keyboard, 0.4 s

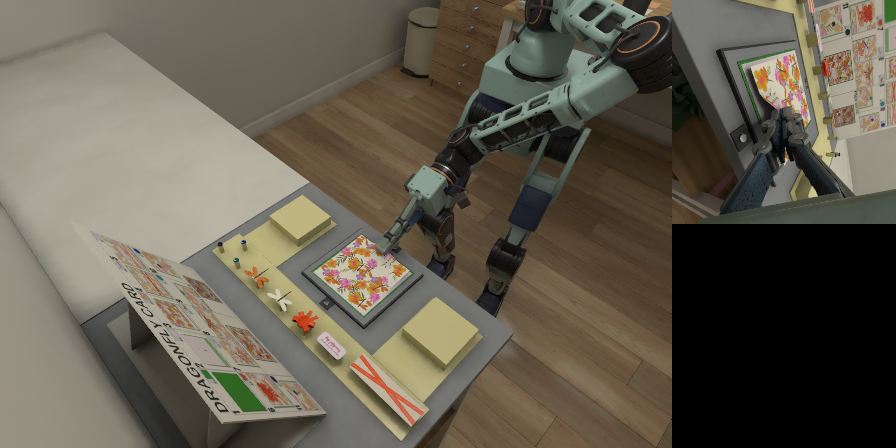R 104 743 621, -63 47 -61, -34 -88 -32, 0. Base. Camera 778, 0 74 68, 100 0 0

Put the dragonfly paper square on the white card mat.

> d2 f7
